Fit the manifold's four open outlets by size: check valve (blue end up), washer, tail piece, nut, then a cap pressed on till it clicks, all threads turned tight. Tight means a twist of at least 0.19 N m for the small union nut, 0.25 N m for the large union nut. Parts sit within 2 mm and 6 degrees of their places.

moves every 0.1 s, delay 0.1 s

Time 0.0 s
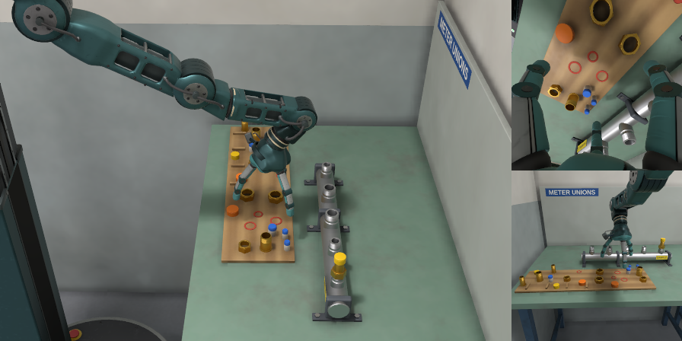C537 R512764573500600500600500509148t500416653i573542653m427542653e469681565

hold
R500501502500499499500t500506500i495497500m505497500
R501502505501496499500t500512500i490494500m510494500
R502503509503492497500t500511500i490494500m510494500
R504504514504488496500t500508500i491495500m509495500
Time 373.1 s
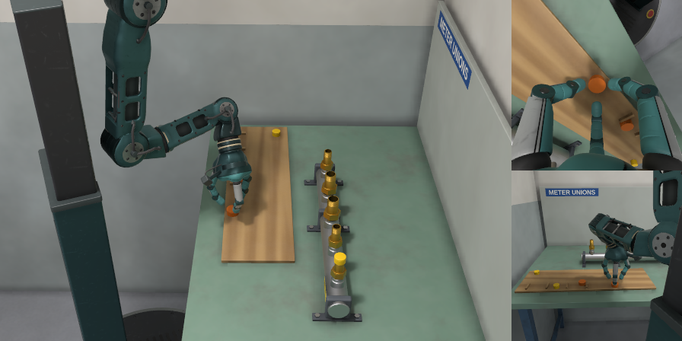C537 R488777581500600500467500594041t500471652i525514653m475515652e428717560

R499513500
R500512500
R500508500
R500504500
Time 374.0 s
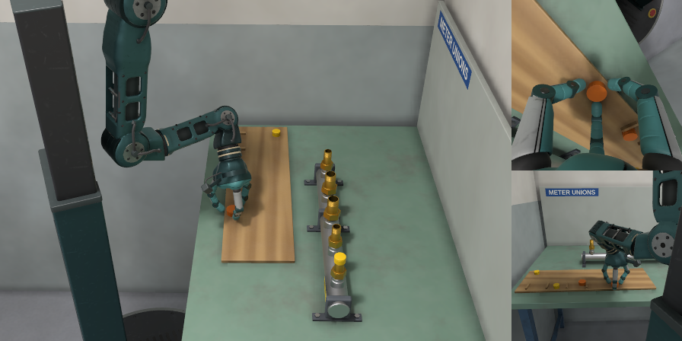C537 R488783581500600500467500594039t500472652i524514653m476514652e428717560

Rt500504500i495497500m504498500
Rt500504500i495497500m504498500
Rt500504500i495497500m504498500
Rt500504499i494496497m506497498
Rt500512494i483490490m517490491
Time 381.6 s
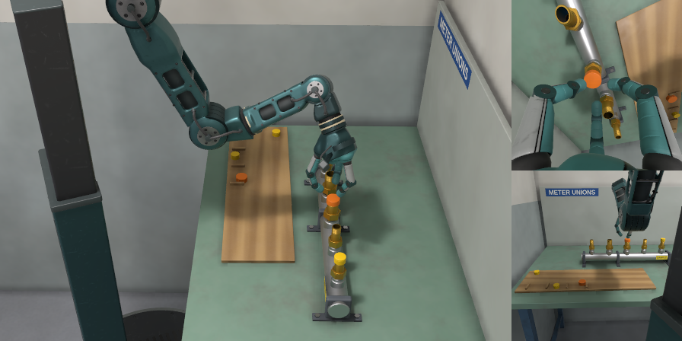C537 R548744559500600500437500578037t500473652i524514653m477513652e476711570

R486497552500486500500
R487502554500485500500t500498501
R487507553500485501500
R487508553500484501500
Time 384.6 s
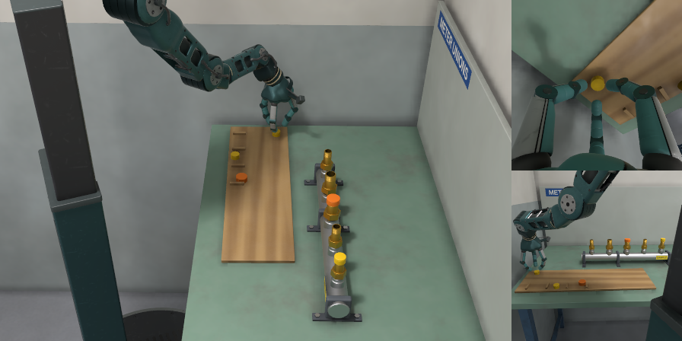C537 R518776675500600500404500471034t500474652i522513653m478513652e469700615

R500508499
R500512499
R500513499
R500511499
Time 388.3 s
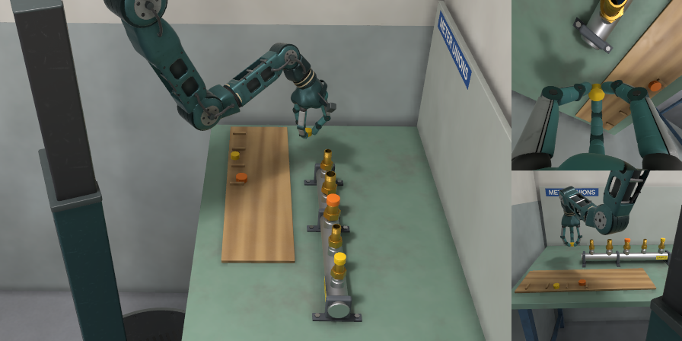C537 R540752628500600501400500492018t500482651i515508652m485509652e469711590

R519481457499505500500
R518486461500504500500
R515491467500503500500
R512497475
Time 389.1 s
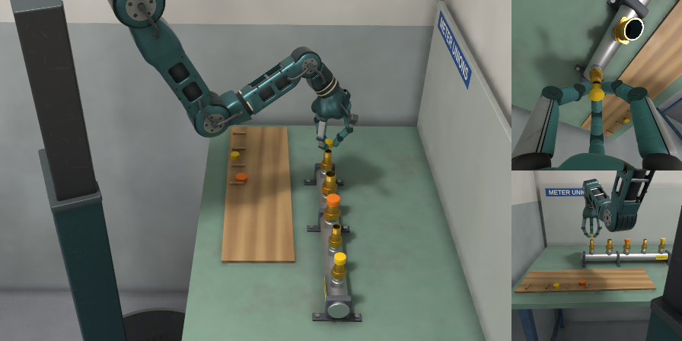C537 R550746604500600500400500500018t500482651i515508652m485509652e475711582

hold
hold
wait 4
R500504500
R500507500
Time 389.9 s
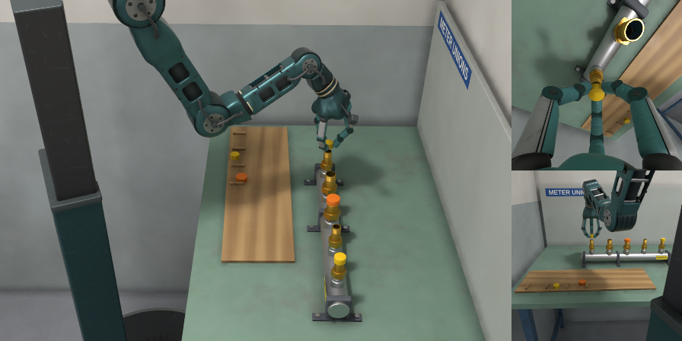C537 R550746604500600500400500500018t500482651i515508652m485509652e475711582

R500509500
R500508500
R500507500
R500505500
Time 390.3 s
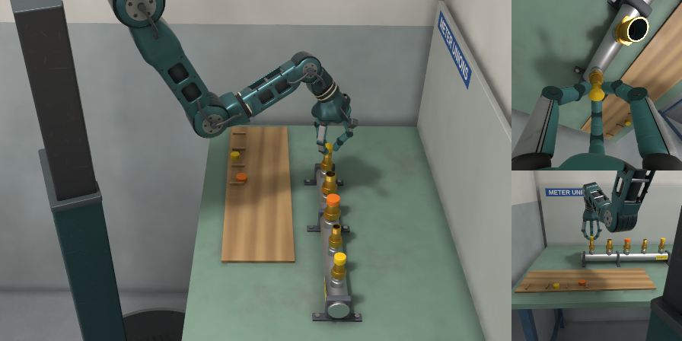C537 R551749604500600500400500500018t500482651i515508652m485509652e474711582

hold
hold
R500500500
R500497500
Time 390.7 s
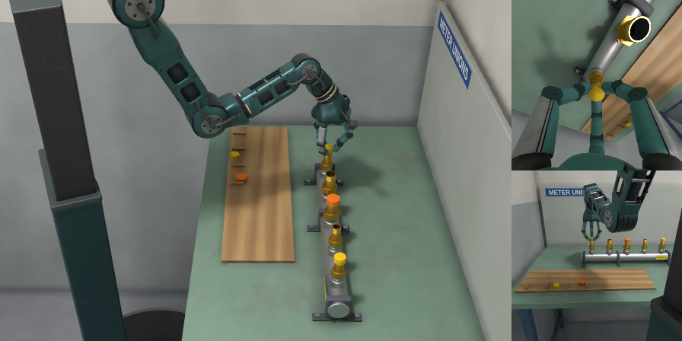C537 R551750604500600500400500500018t500482651i515508652m485509651e474711582

R500497500
R500497500
hold
R500500500
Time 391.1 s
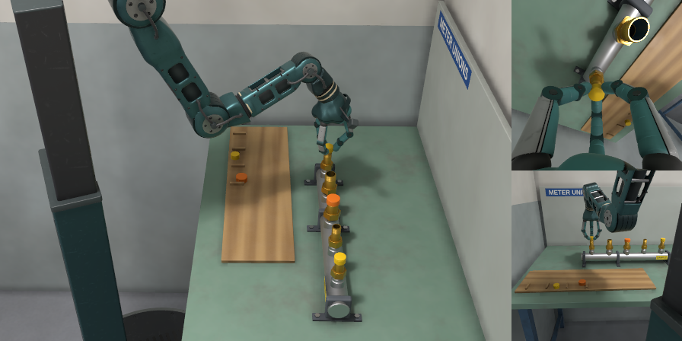C537 R551749604500600500400500500018t500482651i515508652m485509651e474711582

R500503500
R500504500
R500504500
R500503500
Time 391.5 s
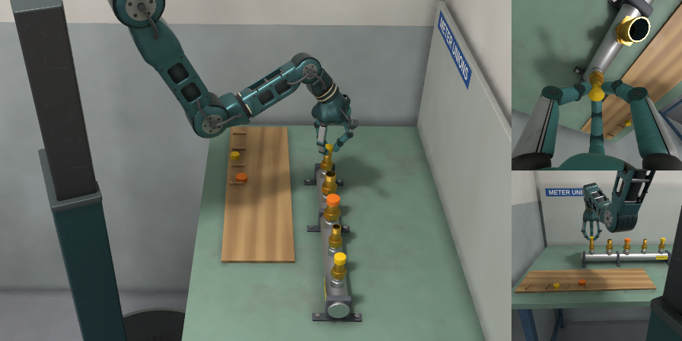C537 R551750604500600500400500500018t500482651i515508652m485509651e474711582

R500503500i473483480m526485482
hold
R500503500
hold
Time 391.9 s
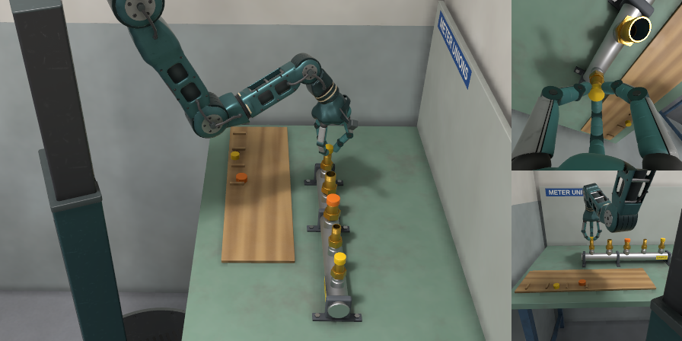C537 R551750604500600500400500500018t500482651i515508652m485509651e474711582

hold
R500500500
R500497500
R500497500
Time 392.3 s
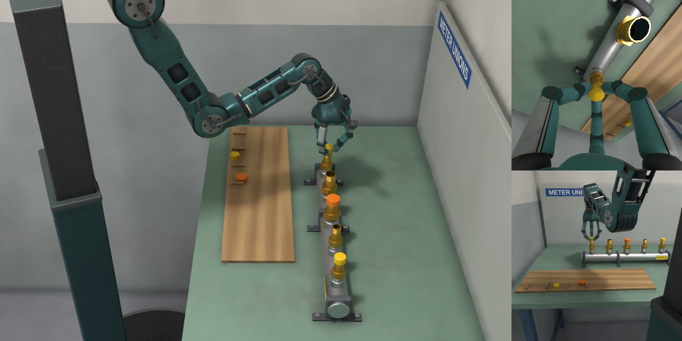C537 R551750604500600500400500500018t500482651i515508652m485509651e474711582

R500497500
R499499500
R499500500
R500502500
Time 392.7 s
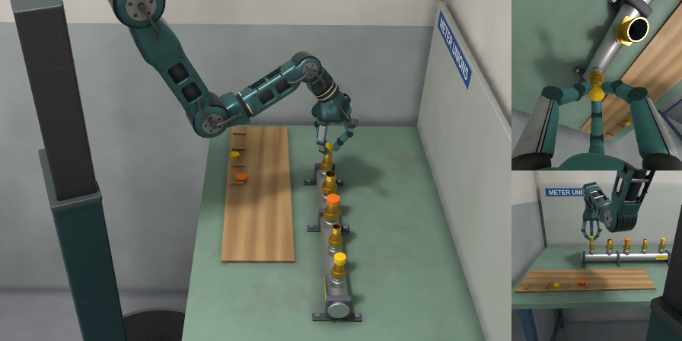C537 R551749604500600500400500500018t500482651i515508652m485509651e474711582

R501504500
R500504500
R500504500
Ri473483480m525485483
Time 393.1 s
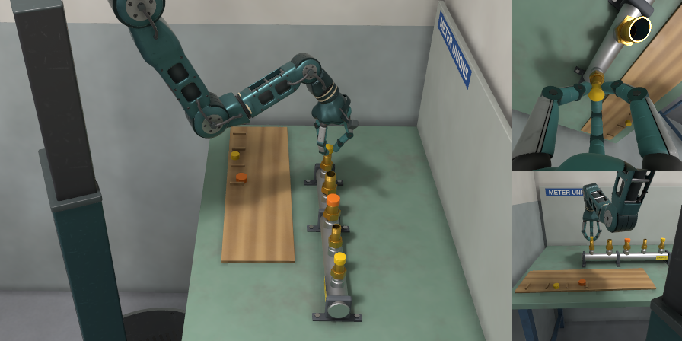C537 R551750604500600500400500500018t500482651i515508652m485509651e474711582

Ri473483480m525485483
Ri473483480m525485483
Ri473483480m525485483
Ri473483480m525485483
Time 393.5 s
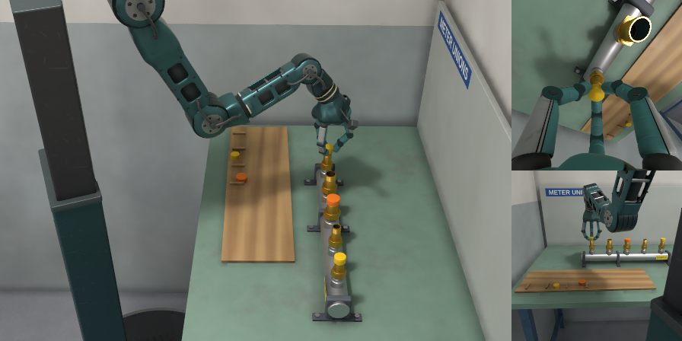C537 R551750604500600500400500500018t500482651i515508652m485509651e474711582

R499500500i473483480m525485483
R499497500i473483480m525485483
R500497500i473483480m525484483
R500497500i473483480m525484483
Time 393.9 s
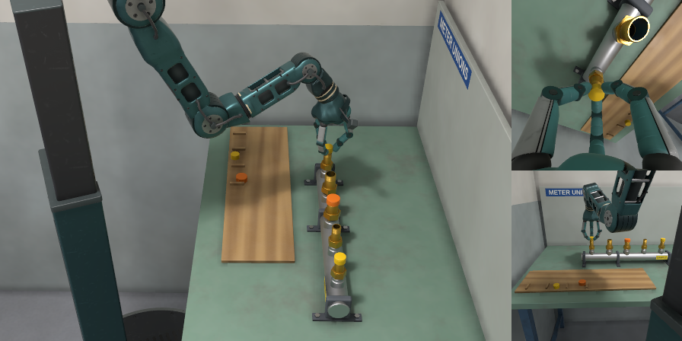C537 R550750604500600500400500500018t500482651i515508652m485509651e474711582

R500499500i473483480m525484483
R500501500i473483480m525484483
R500502500i473483480m525484483
R500503500i473483480m525484483
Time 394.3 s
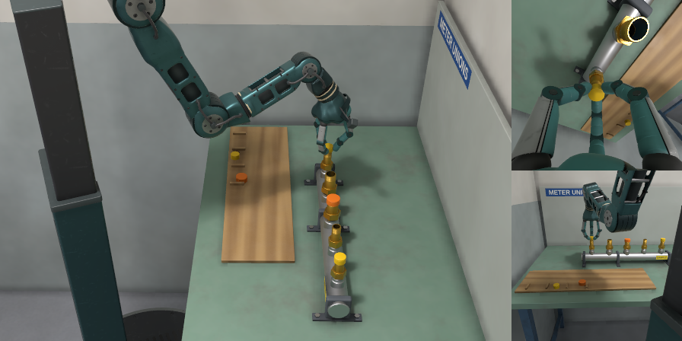C537 R551749604500600500400500500018t500482651i514508652m484509651e474711582

R500504500i473483480m525484483
R500504500i473483480m525484483
Ri473483480m525484483
Ri473483480m525484483
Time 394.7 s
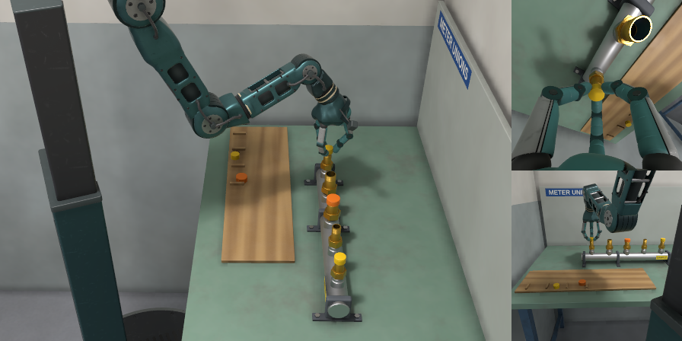C537 R551751604500600500400500500018t500482651i514508652m484509651e474711582

Ri473483480m525484483
Ri473483480m525484483
R500501500i473483479m526484482
R500504500i473483479m526484482
R500507500i473483479m526484482
R500509500i473483479m526484482
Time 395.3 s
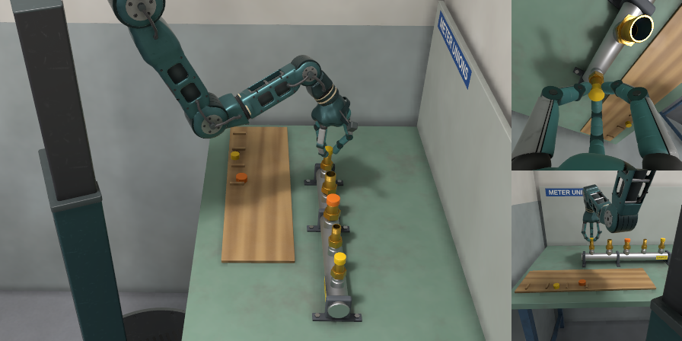C537 R551751604500600500400500500018t500482651i514508652m485509651e474712582

R500510500i473483479m526484482
R499511500t500521488i473483480m526484482
R499512500i473483480m526484482
R500511500i473483480m526484482
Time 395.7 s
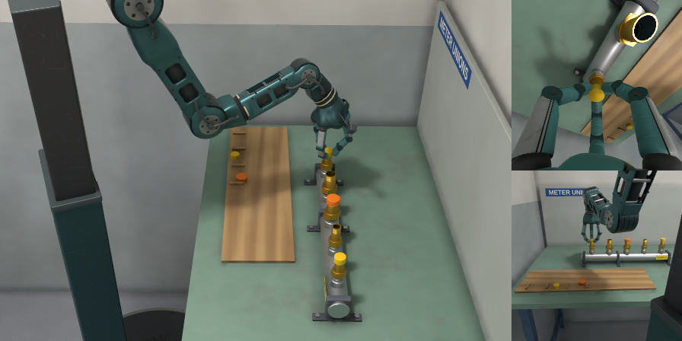C537 R551753604501600500400501500018t500483651i514508651m485509651e473712581

R500511500
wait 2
R500506500
R500502500t500516492i479488487m521488487
R500502500t500506498i492496497m508496497
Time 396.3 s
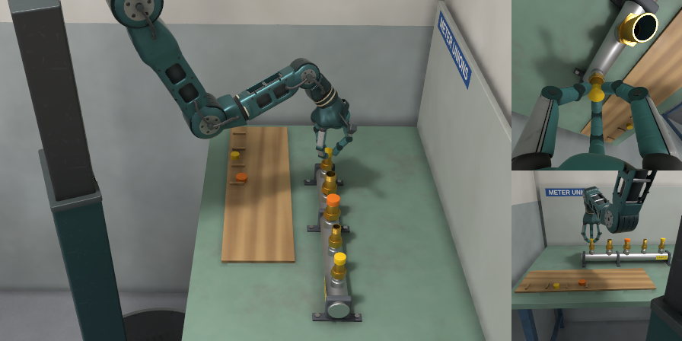C537 R551753604501600500400501500018t500482651i514508651m485509651e473712581

Rt500499500i500500501m500500501
Ri501500500m499500500
Rt500499499i501500499m499501499
R500502500t500498499i501501499m499501499
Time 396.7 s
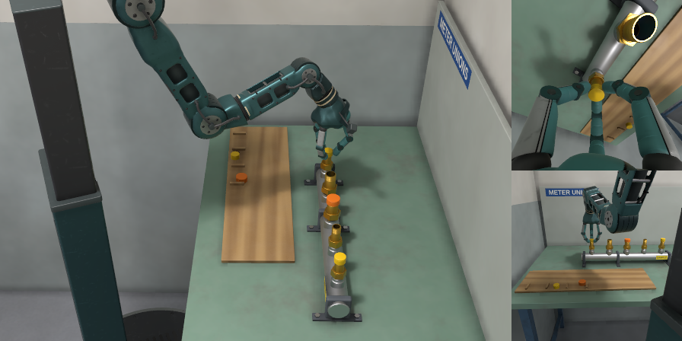C537 R551753604500600500400500500022t500480652i516509652m483510652e473712581

Ri502501500m498501500
Rt500498500i502501500
Rt500500501
Rt500499501i502501500m498501500
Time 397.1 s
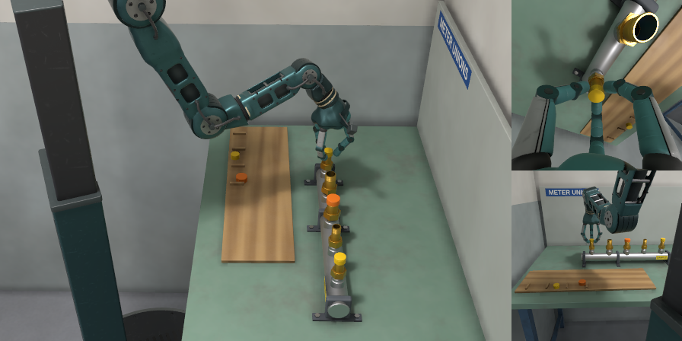C537 R551754604500600500400500500026t500478651i518510651m481511652e473712581

Rt500498501i503501501m498501501
hold
Rt500498501
R500499500
R500494500
R498487500t500497500i503502500m498501500
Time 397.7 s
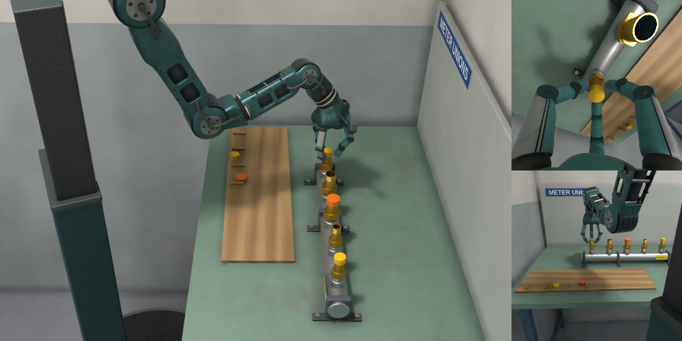C537 R551753604500600500400500500032t500476652i521512652m479512652e473712581

R490480502500503500500t500495500i505503500m496503500
R480478505500507500500t500496500
R465487508500512500500
R454498510500516500500
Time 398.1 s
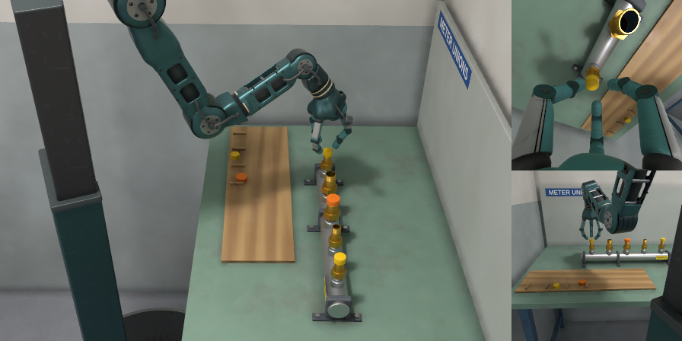C537 R547746605500600500400500505040t500471653i525514652m476514652e472712582

R450508510500519501500
R453513510500520501500
R457518509500520501500
R460520509500520501500
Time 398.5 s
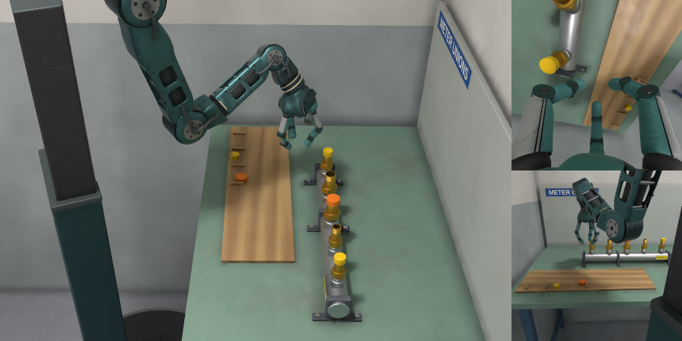C537 R527748609501600500405500530042t500471653i526515652m475515653e460716581

R461522508500519501500
R461524508500519500500
R461527509500520500500
R461529509500519501500
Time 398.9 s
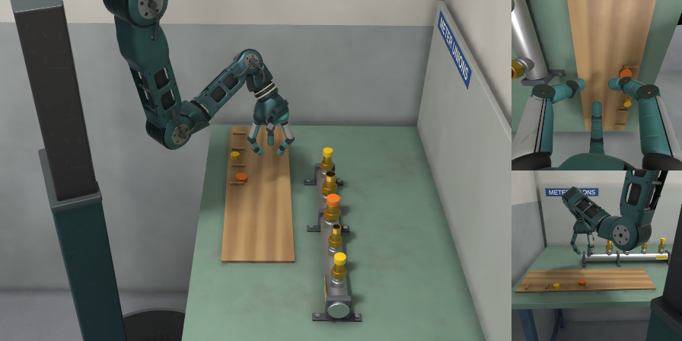C537 R511757613501600500416501555042t500471653i526515652m475515653e450718578

R465531508500517501500
R471531506500514501500
R480527504500509501500
R488521503
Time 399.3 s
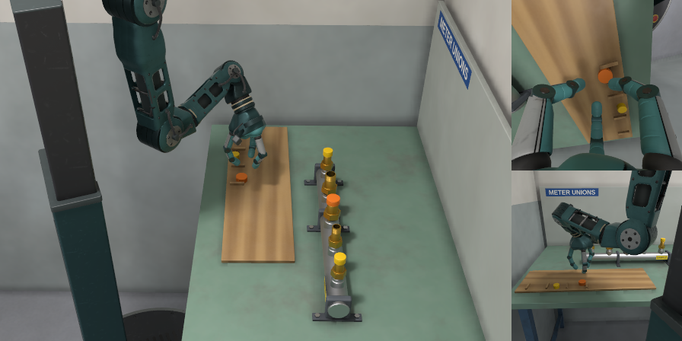C537 R497768615501600499431501572042t500471653i526515652m475515653e446718575

R495514502
R499508501501500500500
R500504500
hold
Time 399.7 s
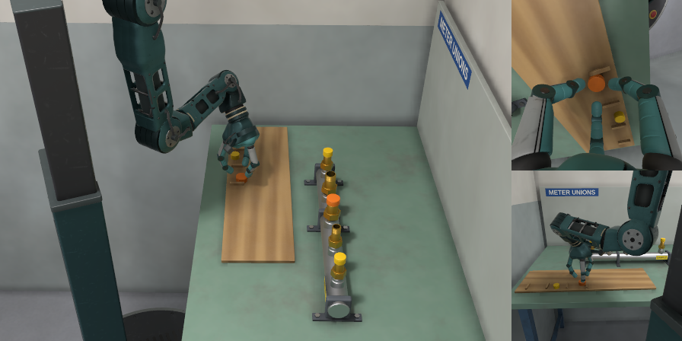C537 R493776616500600500435500576042t500471653i526515652m475515653e445718575

hold
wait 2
R500504500
R500508499
R500511499
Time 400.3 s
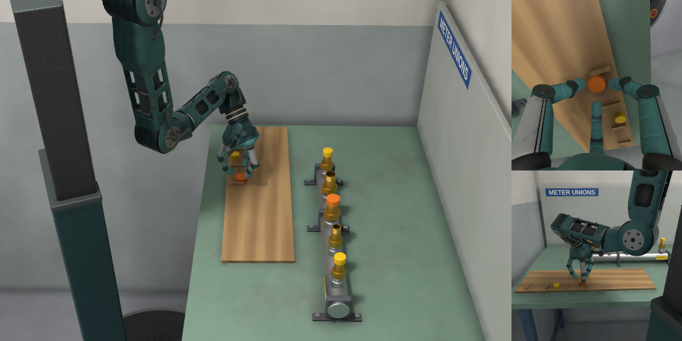C537 R493777616500600500435500576042t500471653i526515652m475515653e445718575

R500513499
R500511500
R500508500
hold
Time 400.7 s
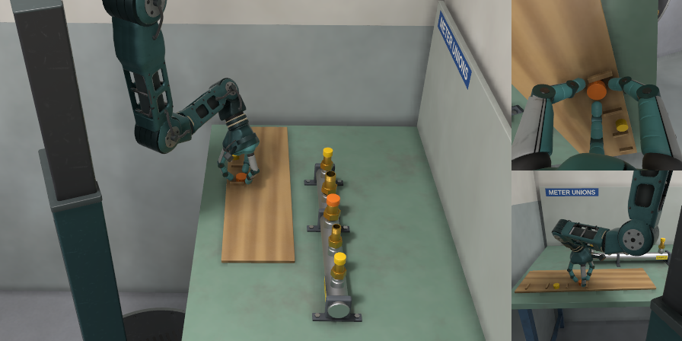C537 R493782616500600500435500576042t500471653i526515652m475515653e445718575

R500501500
hold
Rt500505500i496498500m504497500
hold
Rt500505500i496498500m505497500
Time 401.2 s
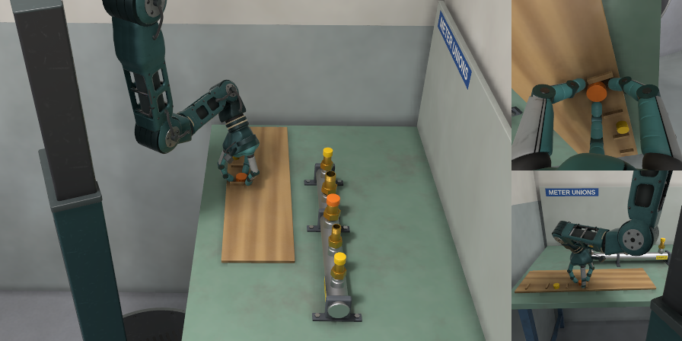C537 R493783616500600500435500576040t500472653i525514652m476514653e445718575

Rt500505500i496498500m505497500
Rt500505500i496498500m505497500
Rt500501500i496498500m501500500
Rt500505498i494497498m507496497
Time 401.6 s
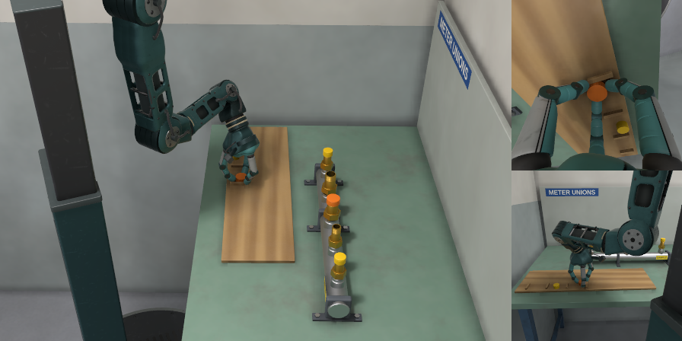C537 R493783616500600500435500576029t500478653i521512653m481511653e445718575

Rt500514493i483490491m518490490
Rt500518491i479488488m522487487
hold
Ri481489489
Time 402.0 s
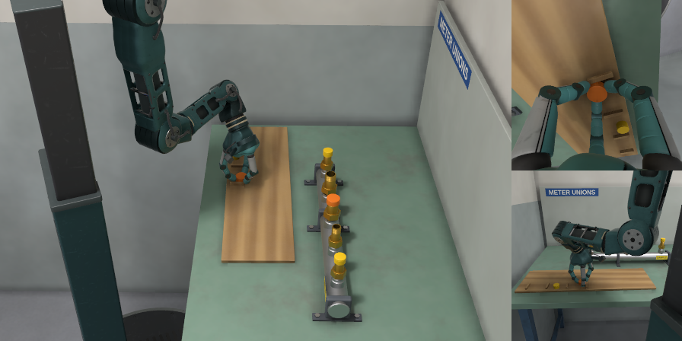C537 R493783616500600500435500576025t500479652i519511652m482510652e445718575

hold
hold
R500494500
R502487499
R509480494500499500500
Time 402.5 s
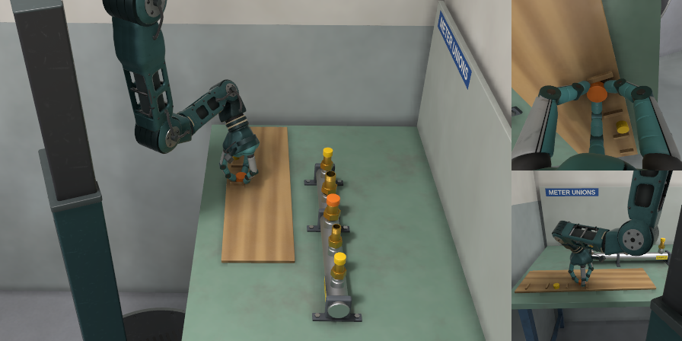C537 R493783616500600500435500576025t500479652i519511652m482510652e445718575

R518476488
R528471482500498500500
R535469478500497500500
R539469475500496500500t500517492i480488488m522487487
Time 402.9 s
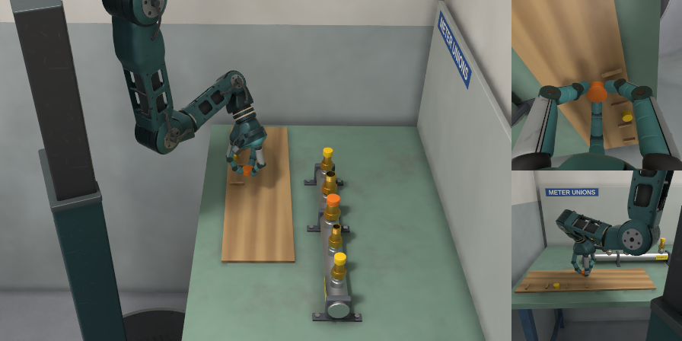C537 R500772612500600500434500575025t500480652i519511652m482510652e446718574

R540470474499496500500t500519491i477487486m524485485
R540471474499496499500t500521489i474485484m527484482
R540472474499495499500t500522488i473485482m528483481
R541473473500495500500
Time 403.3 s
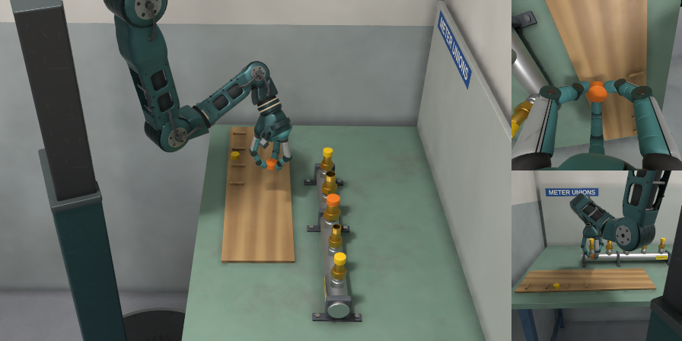C537 R516760601499600500430499571025t500480652i518511652m482510652e452718576

R542474473500496500500t500520490i476486485m525485484
R542477473500496499500t500515493i481489490m520488489
R541480473499496499500
R538485475499497500500m520488488
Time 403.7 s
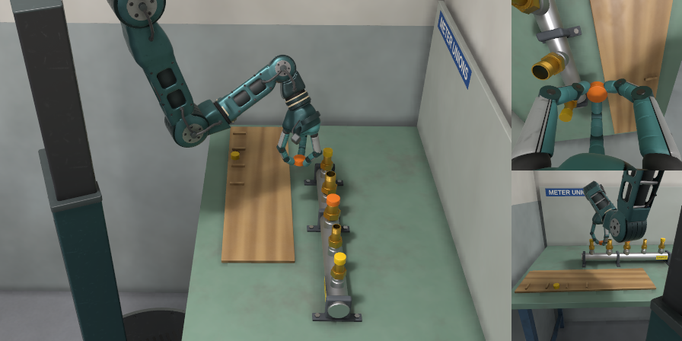C537 R533749590499600501425499566025t500480652i518511652m482510652e464715578

R534490478500498500500m520488488
R526497483
R518502488
R510504494
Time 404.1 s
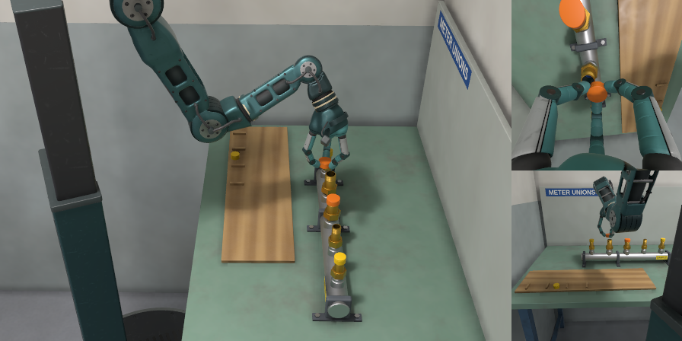C537 R548745581499600501423499564025t500480652i519511652m482510652e475711577

R504504498
R501503500
hold
hold
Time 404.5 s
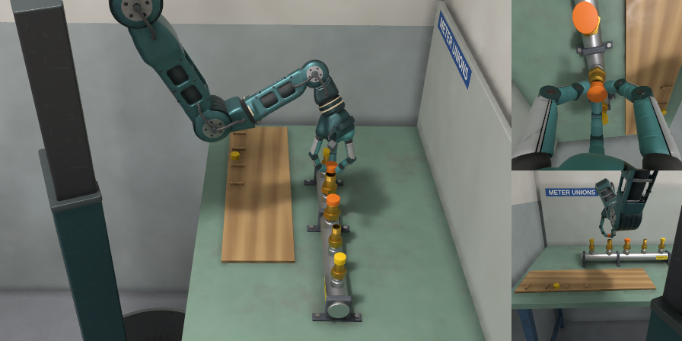C537 R550746579499600500423499564025t500480652i519511652m482510652e477711577

hold
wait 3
R500503501
R500507501
R500509500
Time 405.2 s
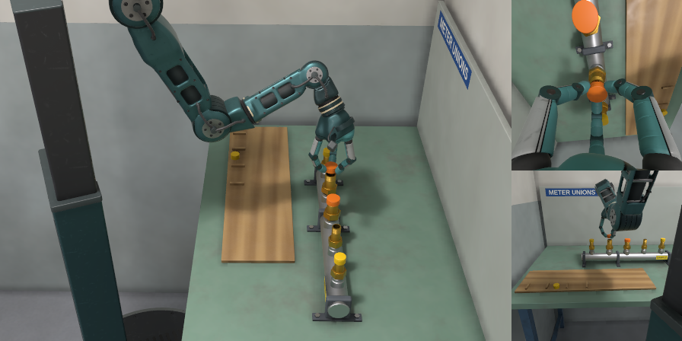C537 R550747579500600500423499564025t500480652i519511652m482510652e476711577

R500509500
R500507500
R500505500
hold
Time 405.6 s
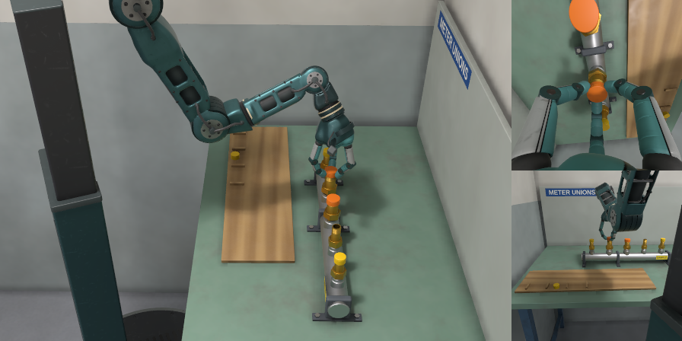C537 R551750579500600500423499564025t500480652i519511652m482510652e475711577

R499501500
hold
hold
R500503500
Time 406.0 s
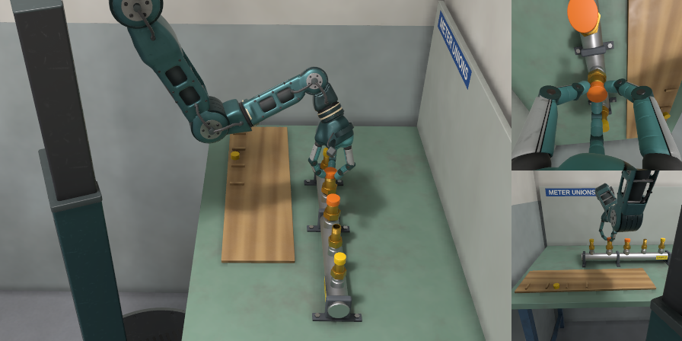C537 R550751579500600500423499564025t500480652i519511652m482510652e475712577

R500507500i480489489m521487488
R500510500
R500510500
R500511500t500517492i478488487m522486487
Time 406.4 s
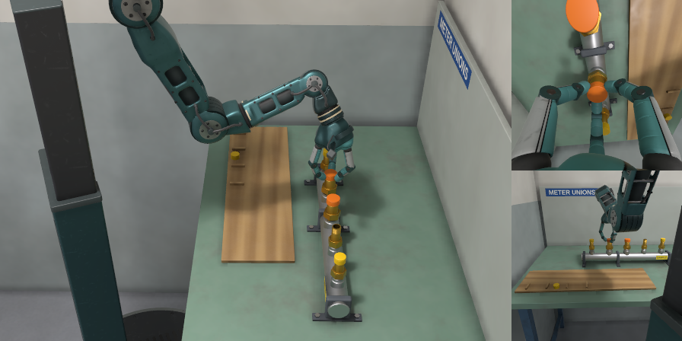C537 R550753579500600500423500564025t500480652i519511652m482510652e475712577

R500512500t500519491i476487486m524485485
R500512500t500521489i474486483m527483482
R500511500499500501500t500523488i473484482m528484481
hold
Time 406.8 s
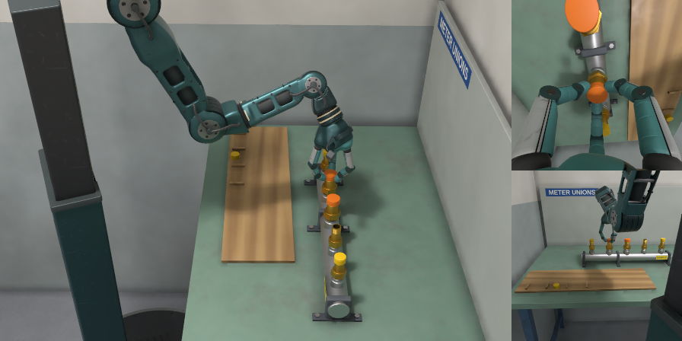C537 R550753579501600500423500564024t500480651i518511651m482510651e475712577

R500511500500500501500i473484483
R500510500
R500506500
R500502500t500517492i479488489m522487488
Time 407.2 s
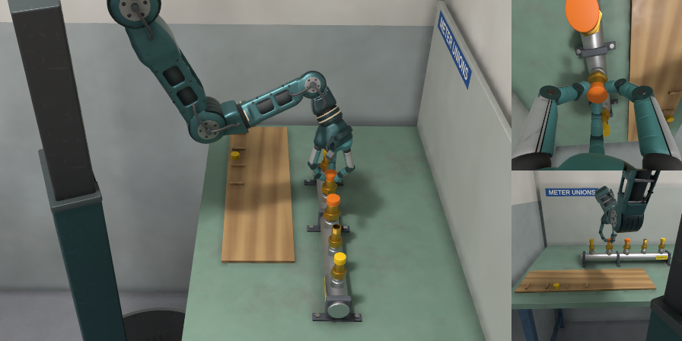C537 R550753579501600500423501564024t500480651i518511651m482510651e474712577

R500501500t500506498i492496497m508495497
Rt500499500i501500500m501500500
Rt500499500m499500500
Rt500499499i501500499m499501499
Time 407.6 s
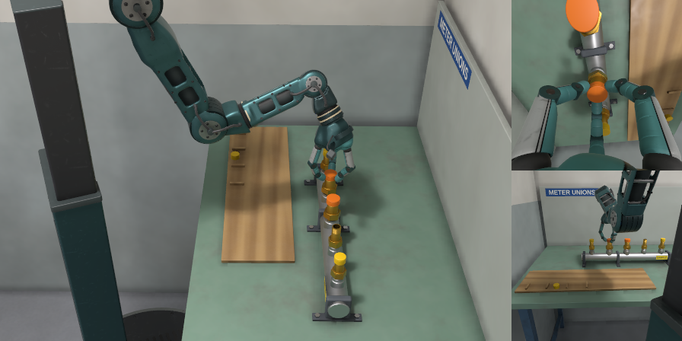C537 R550753579500600500423500564028t500478652i520512652m481511652e474712577

Rt500498499i501501499m499501499
Rt500497500i503501500m498501500
Rm498501500
Rm498501500
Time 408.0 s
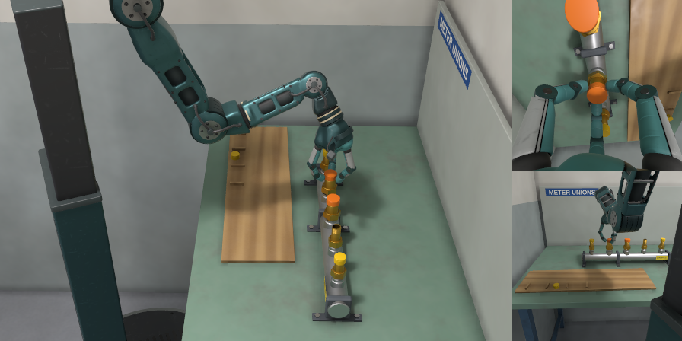C537 R550754579500600500423500564033t500475652i522513651m479512651e474712577

Rt500498501m498501501
Rt500498501i501501501m498501501
Rt500498500m498501501
Ri501501501
R500499500t500499500
R500494500
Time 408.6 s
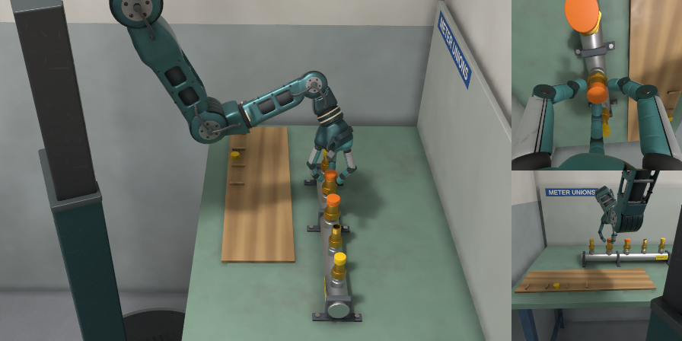C537 R550753579500600500423500564038t500472652i524514652m476514652e474712577

R499487501
R495479505500499500500
R489475512500497500500t500502500i498499500m501499500
R478481523500493500500t500505498i493496497m507496497
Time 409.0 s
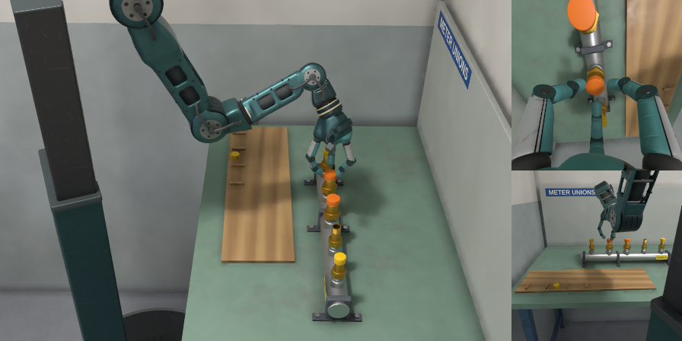C537 R549747581500600500422500563039t500472652i524514652m476514652e475712577

R468492533500489501500t500502500i499499500m501499500
R462503538500487501500t500507498i492495497m508495497
R462510539500486500500t500499501i502501501m498501501
R463516537500485500500
